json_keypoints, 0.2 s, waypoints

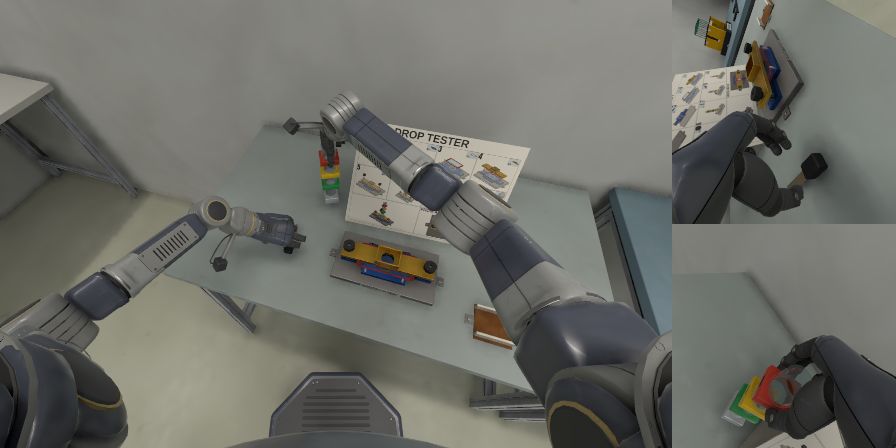R 691 19 196, 0 0 -100, 99 15 0, 40, tips 15 18 124, 23 73 126, 6 73 125, -9 40 60, -21 39 54. L 506 138 61, 43 -9 -90, 20 98 0, 46, tips 15 -16 124, 23 -77 126, 6 -77 125, -10 -40 66, -21 -39 59. Base. Head 0 56. Camera 106 1 735, 56 0 -83, 0 -100 0
{"right": {"points": [691.3, 19.1, 316.2, 661.6, 14.5, 196.2, 721.1, 23.3, 196.2], "thumb": [14.9, 18.2, 124.4], "index": [23.2, 73.4, 125.6], "middle": [5.6, 73.4, 125.4], "ring": [-9.3, 39.7, 60.2], "little": [-20.8, 39.4, 54.4]}, "left": {"points": [454.6, 148.8, 168.8, 512.7, 170.2, 60.8, 499.4, 105.8, 60.9], "thumb": [14.6, -16.4, 124.1], "index": [23.4, -76.9, 125.7], "middle": [6.1, -77.5, 125.4], "ring": [-9.6, -40.1, 65.9], "little": [-21.4, -38.7, 59.4]}, "base": [0.0, 0.0, 0.000], "head": [-0.001, 0.978]}

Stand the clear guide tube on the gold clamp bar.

{"right": {"points": [684.8, 21.1, 336.4, 662.2, 17.1, 216.4, 707.3, 24.6, 216.3], "thumb": [16.9, 46.2, 117.5], "index": [21.8, 58.1, 122.3], "middle": [5.4, 59.2, 121.1], "ring": [-10.4, 39.8, 58.1], "little": [-20.6, 39.8, 53.0]}, "left": {"points": [454.4, 148.8, 168.8, 512.5, 170.4, 60.9, 499.1, 105.7, 61.0], "thumb": [14.6, -16.2, 124.1], "index": [23.4, -77.0, 125.7], "middle": [6.1, -77.5, 125.3], "ring": [-9.6, -40.3, 65.4], "little": [-21.3, -38.6, 59.4]}}
